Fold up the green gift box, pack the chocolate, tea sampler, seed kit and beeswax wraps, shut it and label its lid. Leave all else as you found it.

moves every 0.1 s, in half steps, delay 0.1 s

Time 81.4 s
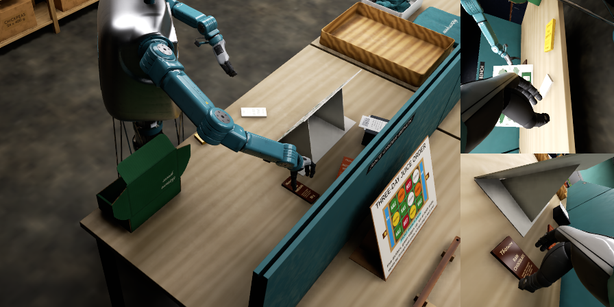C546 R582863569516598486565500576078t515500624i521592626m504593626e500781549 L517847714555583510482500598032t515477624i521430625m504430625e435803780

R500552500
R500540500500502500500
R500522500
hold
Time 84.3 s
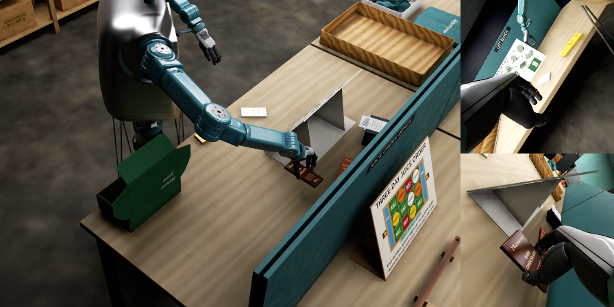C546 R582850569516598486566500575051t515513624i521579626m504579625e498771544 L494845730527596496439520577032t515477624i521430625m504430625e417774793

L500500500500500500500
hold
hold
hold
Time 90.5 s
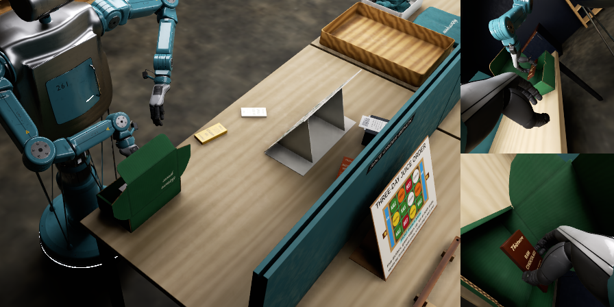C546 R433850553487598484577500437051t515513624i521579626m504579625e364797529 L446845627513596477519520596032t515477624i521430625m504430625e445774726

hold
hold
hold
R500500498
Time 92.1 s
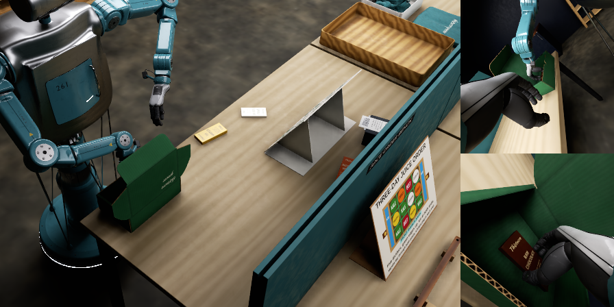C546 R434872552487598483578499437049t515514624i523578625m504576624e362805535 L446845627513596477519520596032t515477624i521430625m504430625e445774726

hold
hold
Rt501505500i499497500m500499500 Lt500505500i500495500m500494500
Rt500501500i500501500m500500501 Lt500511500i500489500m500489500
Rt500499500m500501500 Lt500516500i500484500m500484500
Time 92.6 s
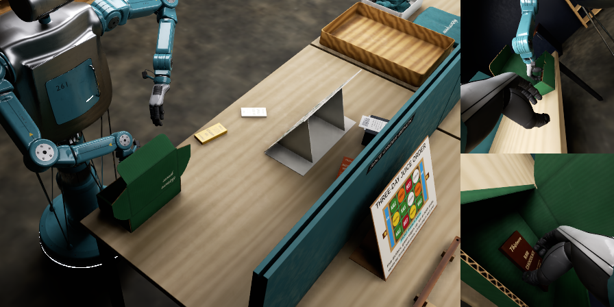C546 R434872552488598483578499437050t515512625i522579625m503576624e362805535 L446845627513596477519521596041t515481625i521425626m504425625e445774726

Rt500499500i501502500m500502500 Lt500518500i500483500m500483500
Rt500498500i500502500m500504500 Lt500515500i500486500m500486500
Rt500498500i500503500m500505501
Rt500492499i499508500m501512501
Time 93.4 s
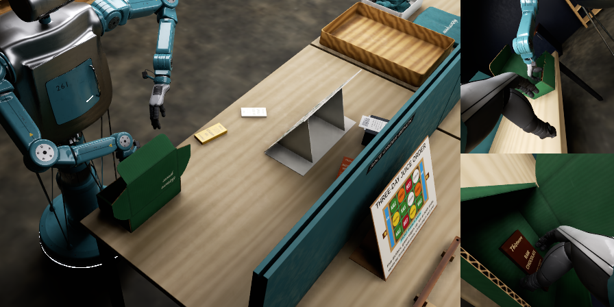C546 R434873553487598484578500437079t515500625i521594625m504594625e362805536 L446845627513596477519520596080t515501625i521406626m504406625e445774726

Ri500499500
R500480500 L517506505502492502500
R500442500 L549518513505478505500
R500414498 L571526519506466509500
R500406498e507462472 L578528521506462511500
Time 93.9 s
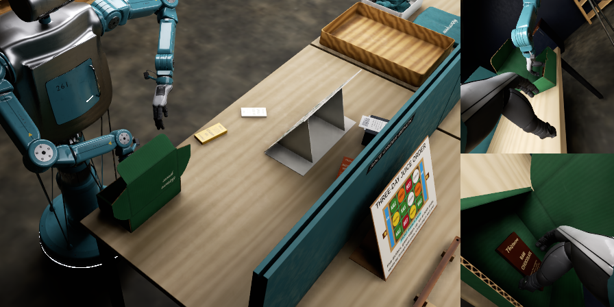C546 R434865552487598484578500437078t515501624i521593625m504593625e362802532 L453848629513597481508518598080t515501625i521406626m504406625e444775726

R486418482500498498500 L578528521508464511500
R465440458497492496500 L578528521508464509500
R444466436497486495500 L577528519508462509500
R436482423496484493500 L577528519508462509500
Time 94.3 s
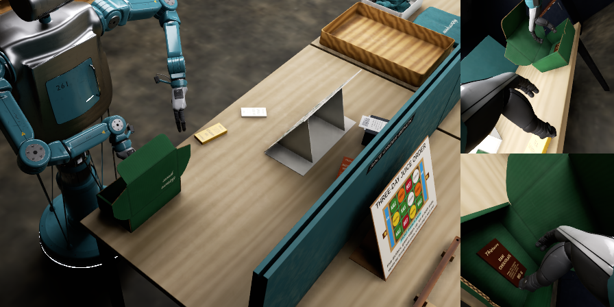C546 R429849546490598482580497441078t515501624i521593625m504593625e354796521 L469854634509599489479513597080t515501625i521406626m504406625e443780725

R433492420498482492500e395470433 L577528519508464509500
R433496418498482492500e389462443 L578528521508464509500
R433496418496482493500e385460456 L578528521508464509500
R431496420496484491500e384460468 L578528521508464509500
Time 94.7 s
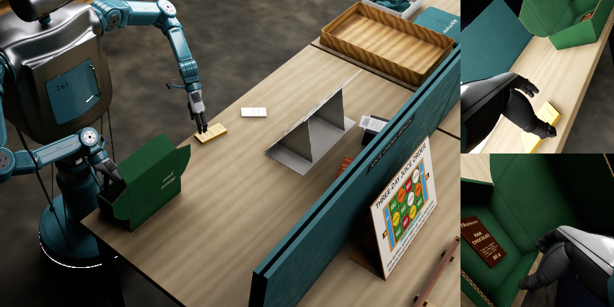C546 R415847529499598480587491452078t515501624i521593625m504593625e330788509 L486860639504600497453505588080t515501625i521406626m504406625e443789721

R431496418496484491500 L560522517505472507500
R433494418496482493500 L530510508502486502500
R433494418498482492500
R431494418498482490500
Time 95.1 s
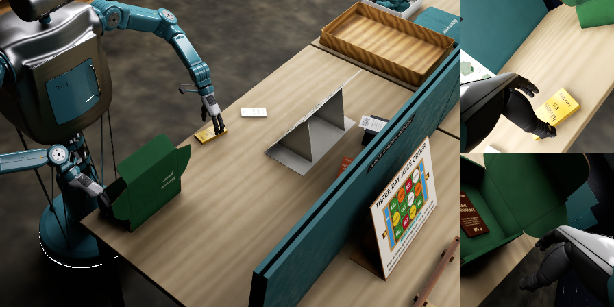C546 R400846511508597477592484464078t515501624i521593625m504593625e305779506 L496864642500600500439500579080t515501625i521406626m504406625e443793718

R447496437498488492500
R476498470499494496500
hold
hold
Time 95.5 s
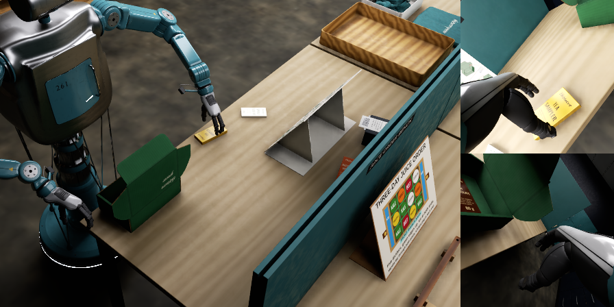C546 R391845500515596477594479472078t515501624i521593625m504593625e296774507 L496864641500600500439500579080t515501625i521406626m504406625e443793718

hold
hold
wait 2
L502500502
hold
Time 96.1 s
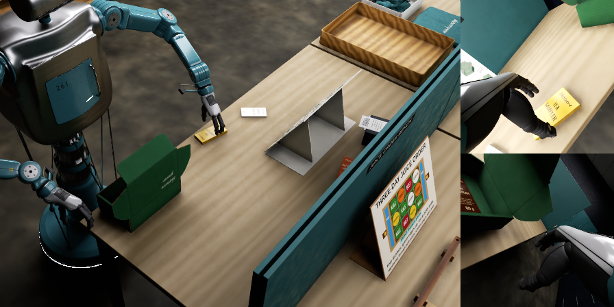C546 R392845501515596477594479471078t515501624i521593625m504593625e296774507 L496864642500600500439500579080t515501625i521406626m504406625e443793718

hold
hold
L500526502
L503548504
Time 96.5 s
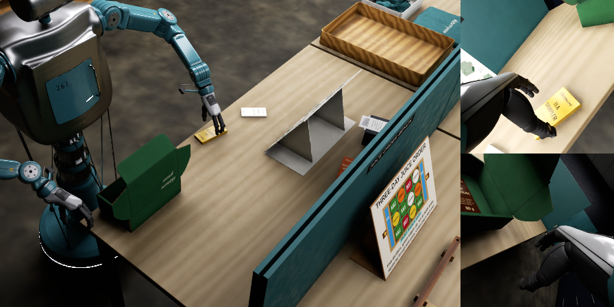C546 R392845501515596477594479471078t515501624i521593625m504593625e296774507 L496866642500600500439500579080t515501625i521406626m504406625e443794717

L500550502
L500538500
L500522500
hold
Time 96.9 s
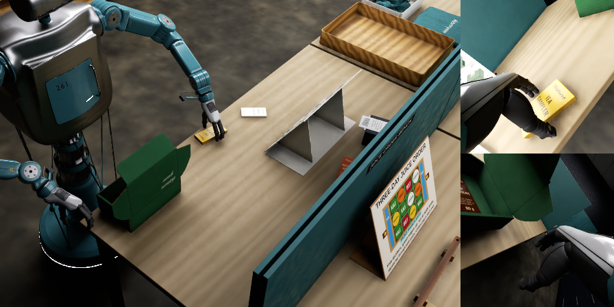C546 R392845501514596477594479471078t515501624i521593625m504593625e296774507 L497874642500600500439500579080t515501625i521406626m504406625e442799715

hold
L500500500
Lt501498500i500501500m500503500
Lt501493500i500507500m500509500
Lt500489500i500511500m500512500
Lt500489500i500510500m500512501
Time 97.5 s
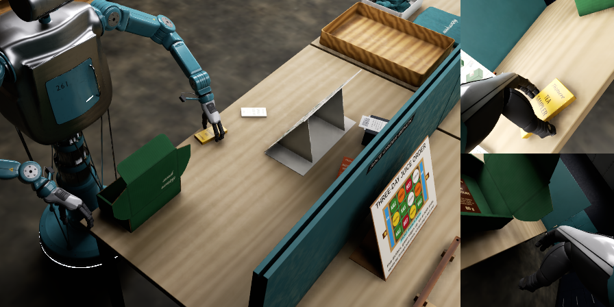C546 R392845501515596477594479471078t515501624i521593625m504593625e296774507 L497874642500600500439500579067t515495625i521412626m504414625e442799714

Lt500490500i500510500m500512500
Lt500490500i500511500m500512500
Lt500502500i500511500m500500499
Lt500497499i500500499m501500499
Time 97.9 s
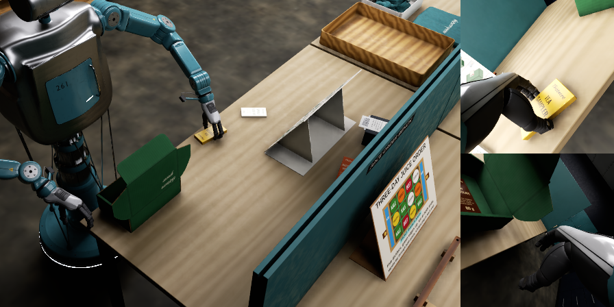C546 R392845501515596477594479471078t515501624i521593625m504593625e296774507 L497874642500600500439500579054t515491625i521422626m504422626e442799715

Lt500491499i500500499m501500499
Lt501486499i500501499m500503499
L500496500t500489500i500504500
L500470498t500489499i500507499m500507499
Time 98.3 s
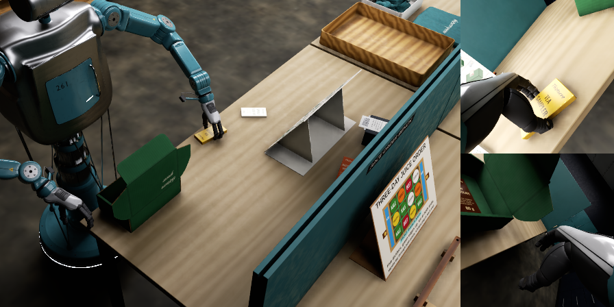C546 R392845501514596477594479471078t515501624i521593625m504593625e296774507 L497874642500600500439500579053t516488624i521420625m504420625e442799715

L497442495
R500500502 L480436473500500498500
L463446448499498496500
L449462429499498496500
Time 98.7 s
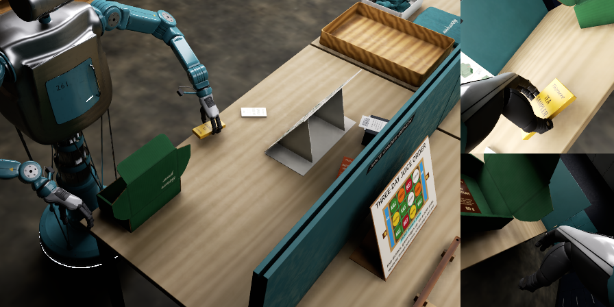C546 R392845501514596477594479471078t515501624i521593625m504593625e296774507 L492862636502600500439501579053t515489624i521421625m504422625e442796717

L441470420497498495500
L439474416497498495500
L440474416497498495500
L440476416498498492500
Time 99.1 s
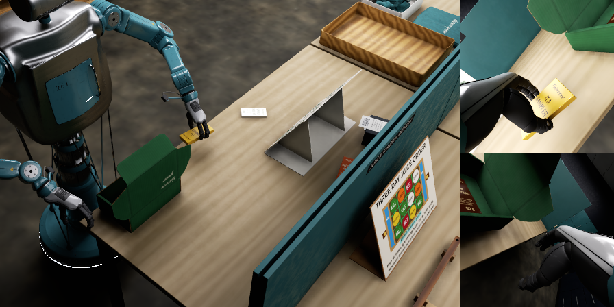C546 R392845501514596477594479471078t515501624i521593625m504593625e296774507 L480856619506600498438505578053t515489624i521421625m504422625e439807708

L439476416498498492500
L439474416497498495500
L439474416497498495500
L439476416499498494500
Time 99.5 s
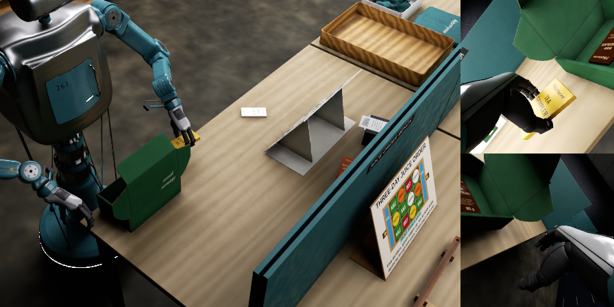C546 R392845501514596477594479471078t515501624i521593625m504593625e296774507 L467850601511599497436510577053t515489624i521421625m504422625e435818692

L439476416499498494500
L440478416497496495500
L440484414497496496500
L440492414500494502500
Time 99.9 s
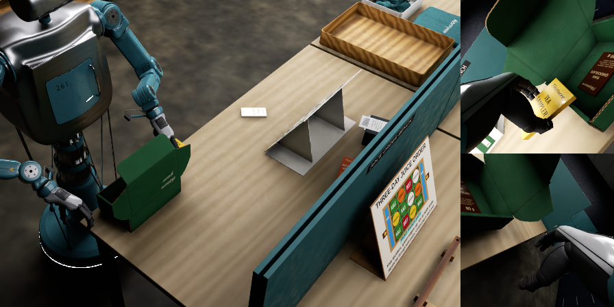C546 R392845501514596477594479471078t515501624i521593625m504593625e296774507 L454846582515599496435513575053t515489624i521422625m504422625e430825672

L440498412501490506500e484502401
L442508412502488510500e491490404
L446518415503486514500e475490407
L446524415502484518500e459490408
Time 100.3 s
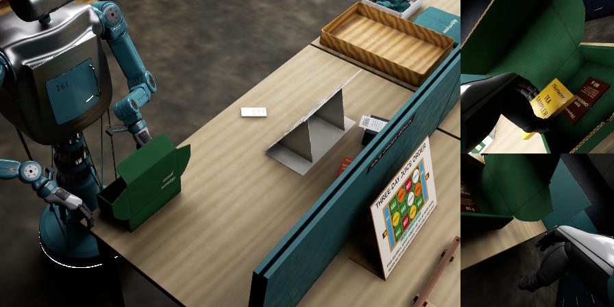C546 R392845501514596477594479471078t515501624i521593625m504593625e296774507 L441847563508600499428507569053t515489624i521422625m504422625e425825650

L449524420502484518500e465482417
L468514451e484484450
L491504484
hold
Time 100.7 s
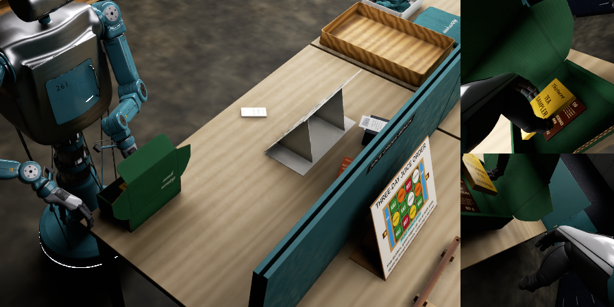C546 R392845501514596477594479471078t515501624i521593625m504593625e296774507 L433851552501600500422500563053t515489624i521422625m504422625e420822639

R500500500
L500500500500500502500
hold
hold
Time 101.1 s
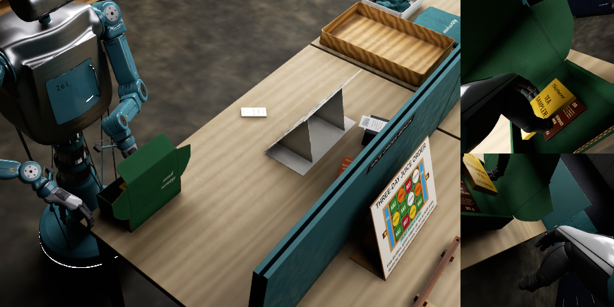C546 R392845501515596477594479471078t515501624i521593625m504593625e296774507 L434851552500600500423500563053t515489624i521422625m504422625e420822639

L498536502e514500509
L496570503500502500500e514502518
L498580502e501508516
L498572500e492508510
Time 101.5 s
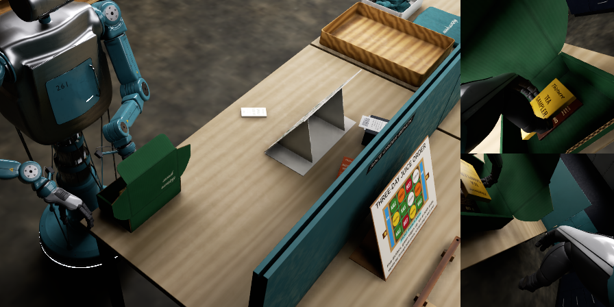C546 R392845501514596477594479471078t515501624i521593625m504593625e296774507 L433862553500600500423499564053t515489624i521422625m504422625e422822641

L500554500
L500532500
L498514500
hold
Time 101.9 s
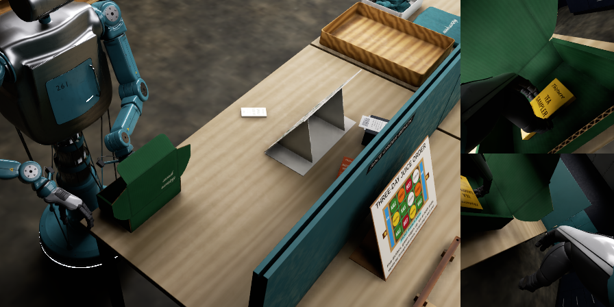C546 R392845501514596477594479471078t515501624i521593625m504593625e296774507 L433871553500600500423500564053t515489624i521422625m504422625e421823642

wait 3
Rt500499500i500501500m500502500 Lt500494500i500503500m500503500
Lt501500500i500501500m500501500
Lt500501500i500499500m500499500
Lt500501500i500498500m500498500
Lt500501500i500497500m500497500
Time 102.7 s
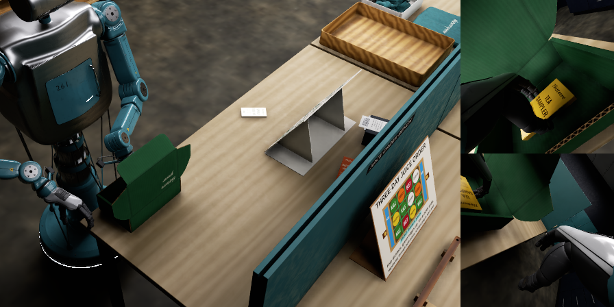C546 R392845501514596477594479471080t515500624i521594625m504595625e296774507 L433871553500600500423500564057t516492624i521420625m504420625e420823642

Lt500502500i500497500m500497500
Lt500507500i500491500m500491500
Lt500510500i500488500m500487500
Lt500507500i500490500
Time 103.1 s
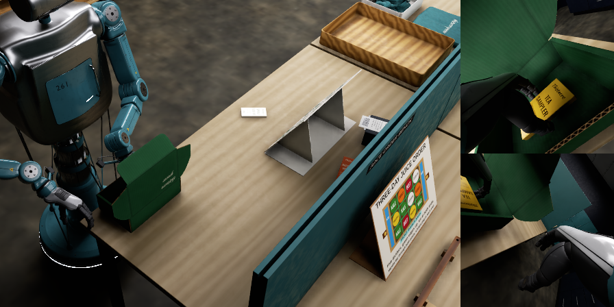C546 R392845501515596477594479471080t515500624i521594625m504595625e296774507 L433870553500600500423500564071t516497624i521411625m504412625e421823642

hold
hold
hold
R484494483502508500500 L502480500
R457486449508522498500 L502442500
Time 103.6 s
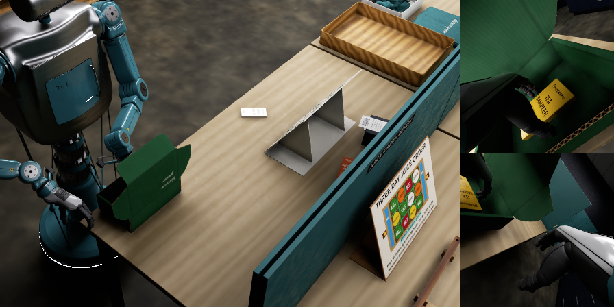C546 R391845500514596477593479471080t515500624i521594625m504595625e295774508 L433870553500600500423500564080t515501624i521406625m504406625e421823642

R439480427512532498500 L500414502500502498500
R431478422514536497500 L497408507500506500500
R433478421511536496500 L496420513502514500500
R436478423511536496500 L496442521502526498500e534492518
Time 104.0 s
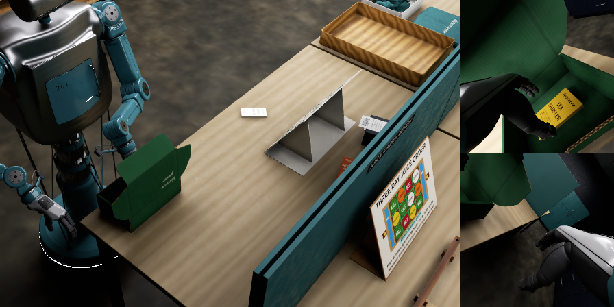C546 R378841485511598483583481448080t515500624i521594625m504595625e285767511 L433852554500600500425500566080t515501624i521406625m504406625e424822641

R436478423512536498500 L495462527501534496500
R436478423512536498500 L496472531502536498500
R436480425511536496500 L496478529502536498500
R436478425511534496500 L495480527502534498500
